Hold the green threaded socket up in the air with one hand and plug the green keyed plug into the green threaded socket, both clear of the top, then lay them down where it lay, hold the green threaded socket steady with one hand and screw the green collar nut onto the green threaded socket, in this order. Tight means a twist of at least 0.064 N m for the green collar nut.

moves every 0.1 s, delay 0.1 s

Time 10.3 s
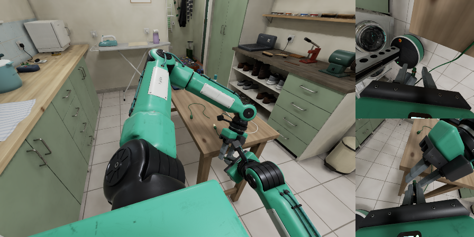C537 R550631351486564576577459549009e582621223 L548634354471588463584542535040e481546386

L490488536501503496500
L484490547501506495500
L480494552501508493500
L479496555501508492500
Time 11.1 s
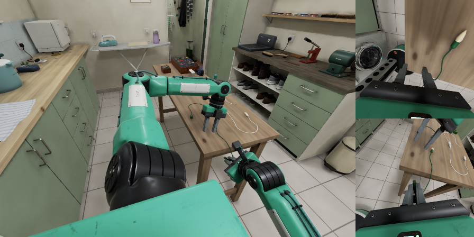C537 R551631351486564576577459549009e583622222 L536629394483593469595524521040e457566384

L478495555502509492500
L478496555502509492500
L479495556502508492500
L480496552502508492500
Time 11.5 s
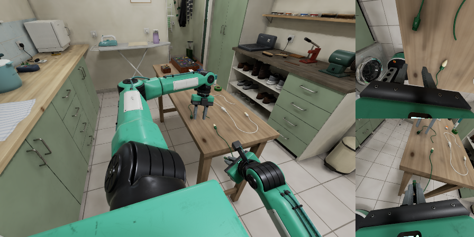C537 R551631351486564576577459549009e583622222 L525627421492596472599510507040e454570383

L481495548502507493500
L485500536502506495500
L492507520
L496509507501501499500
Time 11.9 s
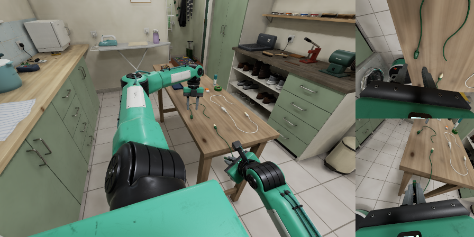C537 R551631351486564576577459549009e583622222 L519628439499596473600500498040e458563384

L498503501
hold
hold
hold
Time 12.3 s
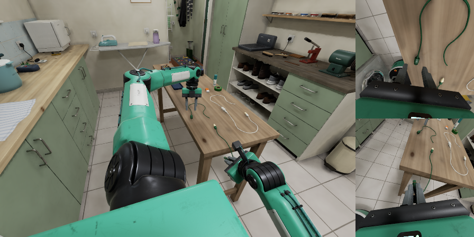C537 R551631351486564576577459549009e583622222 L518630441499597474600500497040e459563384

hold
hold
L499498497
hold
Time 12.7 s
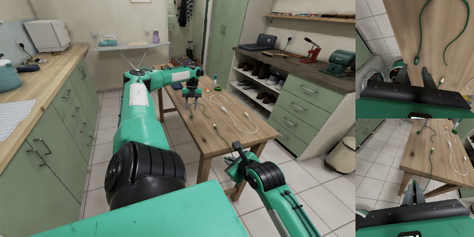C537 R551631351486564576577459549009e583622222 L518630441499597474600500497040e459563384

hold
hold
L499509498500501500488
L500519498
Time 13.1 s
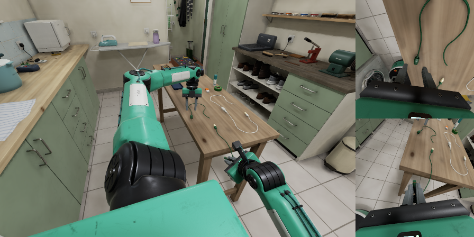C537 R551631351486564576577459549009e583622222 L518630441499597474600500497040e459563384

L501522499501501500500
L501519499
L500514499500501499500
L499509499
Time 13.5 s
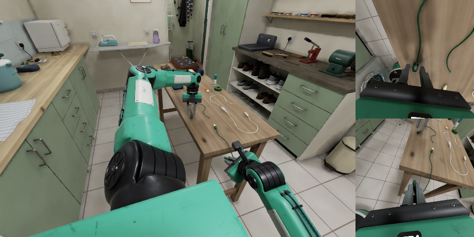C537 R551631351486564576577459549009e583622222 L519639441499597474600500496028e463559385

L500503499
L499500498
hold
L499498498501500500472
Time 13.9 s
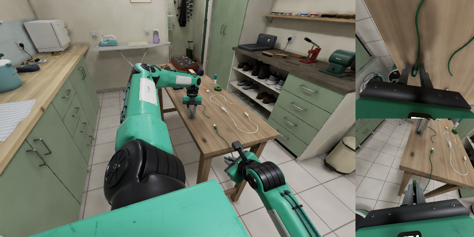C537 R551631351486564576577459549009e583622222 L519642441499597474600500495028e465558386

hold
hold
hold
hold
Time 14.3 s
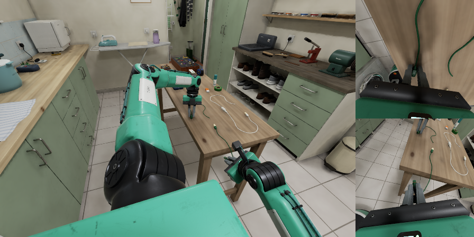C537 R551631351486564576577459549009e583622222 L519642441499597475600500495015e465558386

hold
hold
hold
L498497498
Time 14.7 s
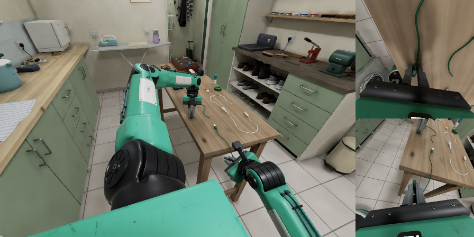C537 R551631351486564576577459549009e583622222 L519642441499597475600500495015e465558386

hold
hold
hold
L498487498
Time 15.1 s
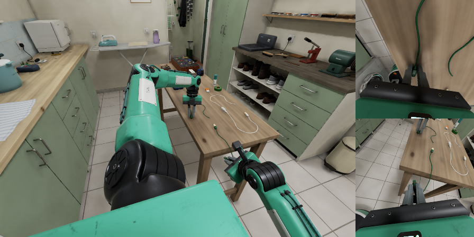C537 R551631351486564576577459549009e583622222 L519642441499597475600500495015e465558386

L499477495
L505476483499497498500
L512480470498494496500
L520489456497491494500e472539489
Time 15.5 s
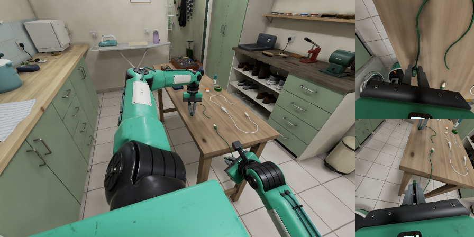C537 R551631351486564576577459549009e582622222 L520635439501597474600499497015e459563384

L525498446497489493500
L527502442497489492500
L528502441497488491500
L524501440496487490500e480532483
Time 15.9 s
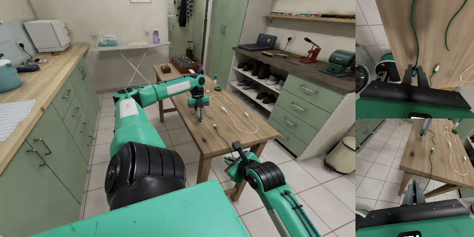C537 R551631351486564576577459549009e583622222 L531633418514595473599489512015e447582379

L520500439496487490500
L510499438496486489500
L503499437496485488500
L500499438496486489500e473535464
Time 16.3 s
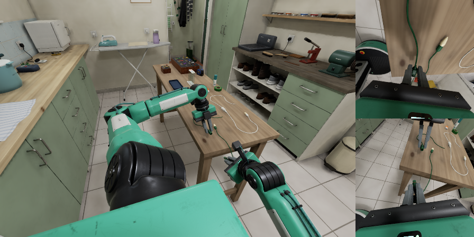C537 R551632351486564576577459549009e582622222 L539634393533591474592476532015e437598369

L502500442496488492500
L507502454497493495500
L511504465
L510504476499500499500
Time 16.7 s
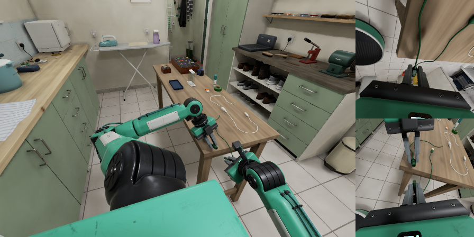C537 R551631351486564576577459549009e583622223 L541634370548584477581467549015e428610356

L507502483
L503500490
hold
hold
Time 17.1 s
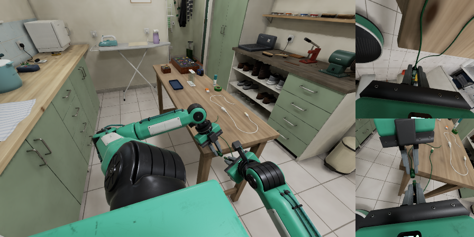C537 R551631351486564576577459549009e583622223 L544636362549584477580467549015e429611356

hold
hold
hold
L500500500
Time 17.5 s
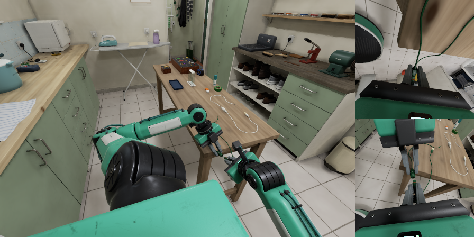C537 R551631351486564576577459549009e583622223 L544636362549584476580467549015e429611356

hold
hold
hold
R496498501500501500500
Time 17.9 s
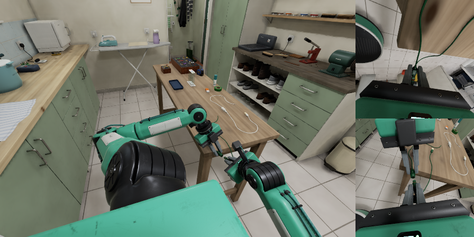C537 R551631351486564576577459549009e583622223 L544636362549584476580467549015e429611356

R494498503
R494499503
R497500502
R498499502e502494504
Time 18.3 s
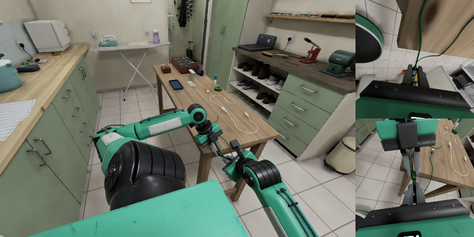C537 R549631353487564576577459548009e581622224 L544636362549584476580467549015e429611356

R497499502e505490505
R497499503e505489506 L500499499
R497500504e504490506
R496500505500500500500e502490507
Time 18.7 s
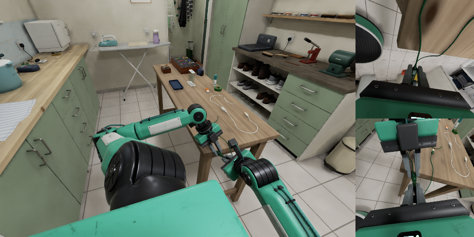C537 R548632354487564575577459548009e583618226 L544636363549584477580467549015e429611356

R495500506e501490508 L500499497500500500500
R494500507e501490508
R494500508e500490508
R494500508e500491508
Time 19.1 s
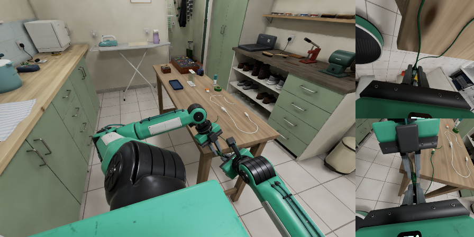C537 R548632355488565575578459548009e585614228 L544636363549585478580467550015e429610356

R495500506e500493506 L501498494
R496499502e499499502
R498498499e496506499
R498498499
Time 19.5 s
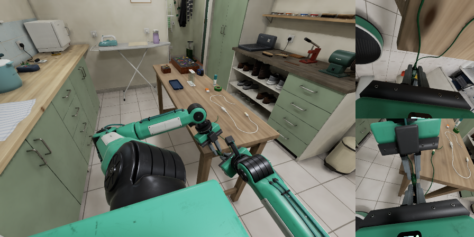C537 R547632356488565575578459548009e586611229 L544636363549585478580467550015e429610356

R498499500
hold
hold
R499498499
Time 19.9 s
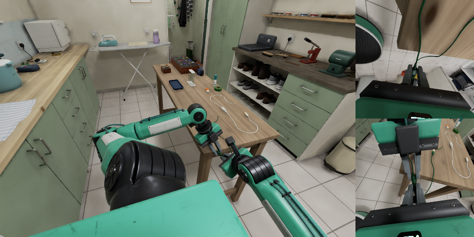C537 R547632356488565575577459548009e586613228 L544636363549584478580467550015e429610356

R500498496
R500498496
R501498496
hold
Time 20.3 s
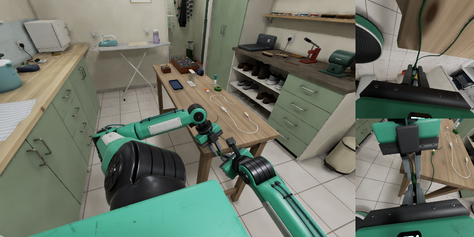C537 R548632355487564575577459548009e586613227 L544636362549584477580467549015e429611356

hold
hold
R499498499500500500527
hold
R498494497
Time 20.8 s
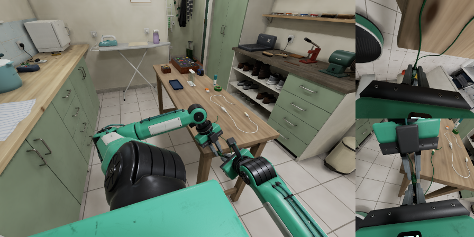C537 R548632355487564575577459548010e586613227 L545636362549584477580467549015e429611356

R497489493e497504499 L499499500
R497485491e494510498 L494498508
R497486491e496507499 L488498519500501500500
R498491495 L480499532499507502500
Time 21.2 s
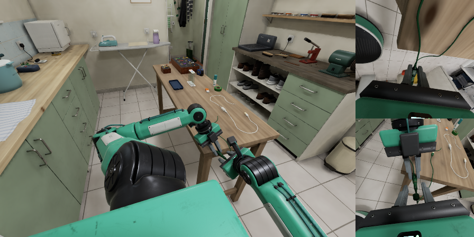C537 R547628353487564575578459548036e585615226 L543636364549584477580467549015e429611356

R499496498 L473499541499513505500
L470499546499519508500
L470499547499522509500
L474498550499519509500
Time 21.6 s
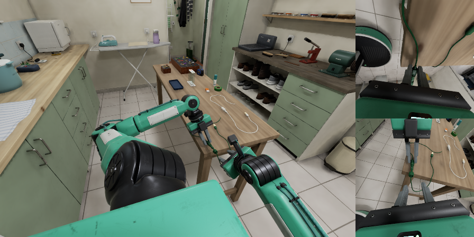C537 R547626352487564575578459548036e585616226 L533636381539586467590473534015e429606360

R500498498 L480497552499513509500e522465530
R502497495499501504500 L486497555499508508500e526462530
R506495491497501509500 L490498556499504507500e530461529
R510493487495502513500 L492498557499503507500
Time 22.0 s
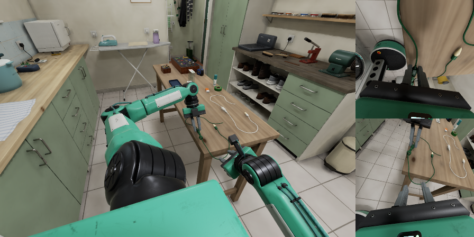C537 R547625351485565575580463548036e586616224 L524636407519588457598486514015e442588375

R511491486495502514500 L493498553500503507500
R508492488496501512500 L493496545501502506500
R506495491496501509500 L493496535501501504500
R505496492497501507500 L493497530501501503500
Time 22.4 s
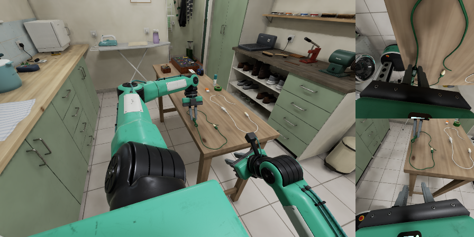C537 R551622346475566571585480548036e587617221 L521636426510589455599494511015e454571382

R504495492498501507500 L494498528503501504500
R505495492497501508500 L497503522507501504500
R505496493497501507500 L498510516510501503500
R503496494498501506500 L497511508511500502500
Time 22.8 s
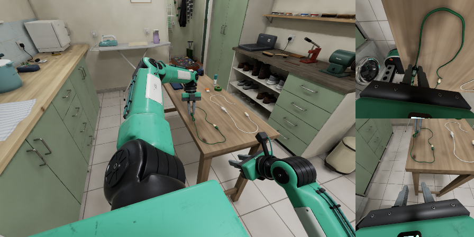C537 R553621343468566568588493548036e588618220 L519636439504591458600499509015e471553386

R502497494498501504500 L497509501510500501500
L498507498508500500500
R500498498500500501500 L499504498506500500511e494500499
L499501498e500498500
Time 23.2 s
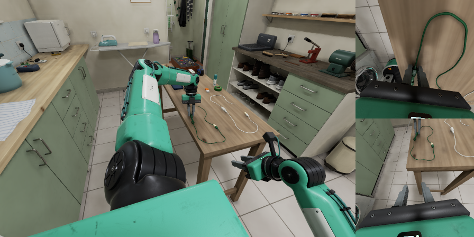C537 R555620341465566567589500547036e588619219 L519642442503596473600500509015e466554386

hold
R500499499 L498498497
hold
hold
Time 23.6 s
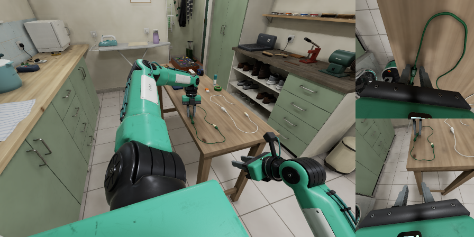C537 R555620341465566567588500547036e588619218 L519642442502597474600500509026e466554386

hold
hold
hold
L498497496
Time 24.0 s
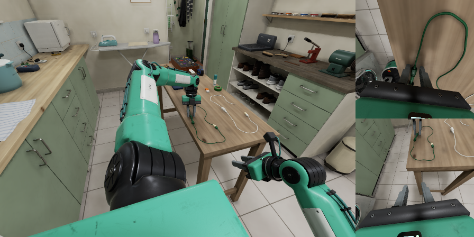C537 R555620341465566567588500547036e588619219 L519642442502597474600500509026e466555386

hold
hold
hold
hold
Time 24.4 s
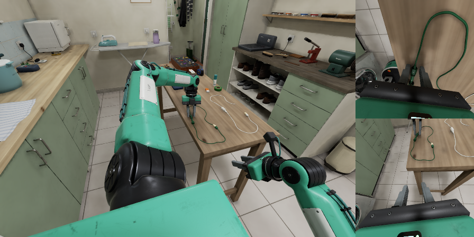C537 R555620341465566567588500547036e588619219 L519642441502597474600500509026e465555385

L497497498
L495497499500500500474
R499499499
hold
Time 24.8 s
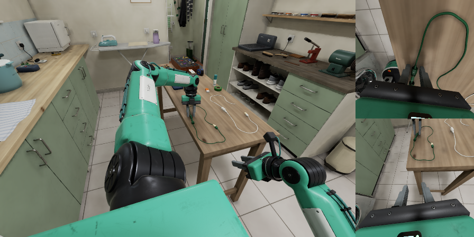C537 R555620341465566567588500547036e588619219 L518642442502597474600500509016e465555385

hold
L498497497499500500500
L497494497494500500500
L498491497489500499500
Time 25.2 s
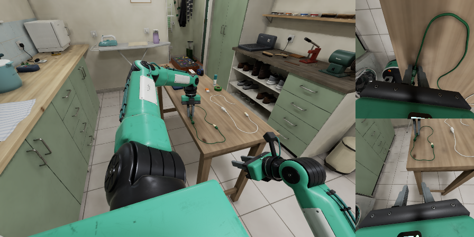C537 R555620341465566567588500547036e588619219 L518642442502596473600500509015e465555385

L505491488488499498500e528492503
L512492476489497498500e512496501
L516493465492495499500e487506499
L518495456496494500500e464521496
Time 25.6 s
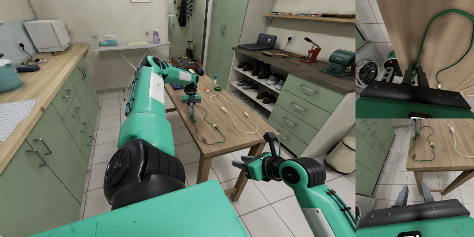C537 R555620341465566567588500547036e588619218 L521639435505590457599500512015e470553386

L520497453499494500500e457537494
L522498453500494499500e465546492
L523498452499493499500
L522497452499493500500
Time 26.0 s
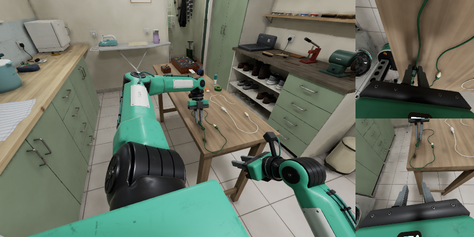C537 R555620341465566567588500547036e588619219 L530639419509589456598500520015e456568383

L520497452500494500500
L518498452500494499500
L515498451499493499500
L511498450499493499500e490514493
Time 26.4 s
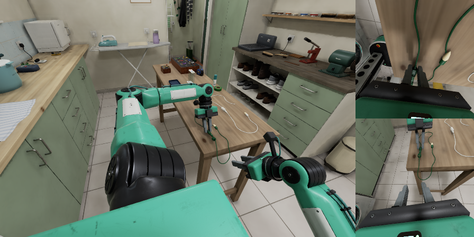C537 R555620341465565567588500547036e588619219 L539638398513590458596500530015e449580380

L508498450499494499500
L507498449499494500500
L506498451500494500500
L505499456500495500500
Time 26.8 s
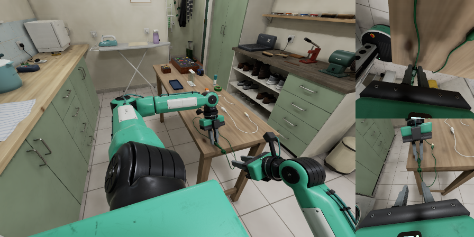C537 R555620341465566567588500547036e588619219 L544638377518589458592500539015e444587376

L504499464499496500500
L504498474499497499500e499499500
L502498482500498499500
L501499486500498500500
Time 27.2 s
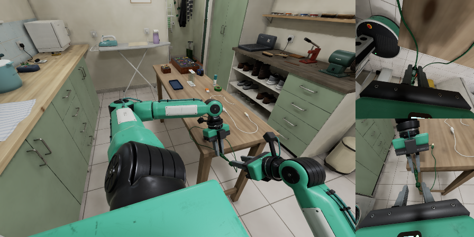C537 R555620342465566567588500547036e588619219 L546638361520589460589500545015e442589375

L500499491
hold
hold
hold
